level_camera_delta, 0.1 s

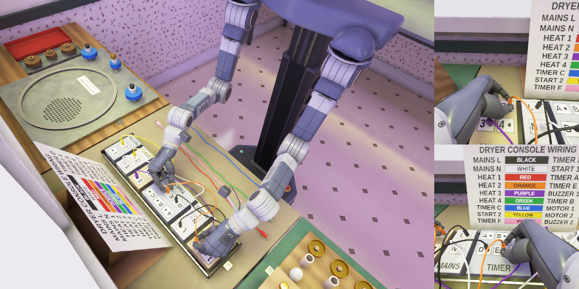R -112 847 486, 28 81 -51, -88 0 -48, 0, tips 15 37 125, 16 58 126, 7 45 63, -10 43 57, -22 41 52. L -1 845 307, -52 81 26, 44 0 90, 0, tips 15 -37 125, 17 -58 126, 7 -44 65, -10 -43 57, -21 -42 52. Base. Camera 920, 5 78 63, 100 -7 0

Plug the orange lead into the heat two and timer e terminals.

R500507501501500500500t502515496i502486495m500500500r500500500l500500500 L499507500500500499500t501486495i501513496m500500499r500500500l500500500 B500500500
